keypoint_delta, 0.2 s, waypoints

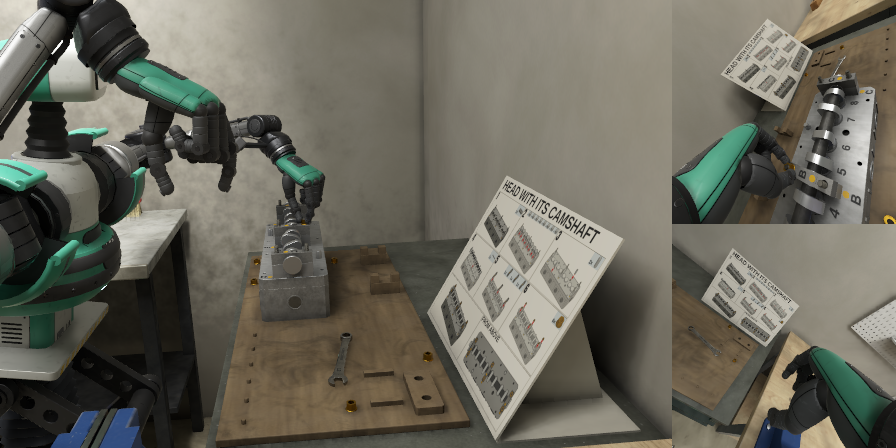R -160 126 681, 0 100 0, 100 0 7, 30, tips 15 16 125, 15 78 126, 6 44 74, -10 40 66, -22 39 59. L -84 332 1313, 4 100 -1, -78 4 62, 1, tips 16 -36 124, 16 -58 125, 6 -44 64, -10 -41 57, -22 -41 51. Base. Camera 1341, -1 26 97, 100 5 0

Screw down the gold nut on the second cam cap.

R500500500496500500505500500t500500500m500500500r500500500l500500500 L503499503506501495487501491t500488496i502511496m500500499r499499499l500500499 B500500500
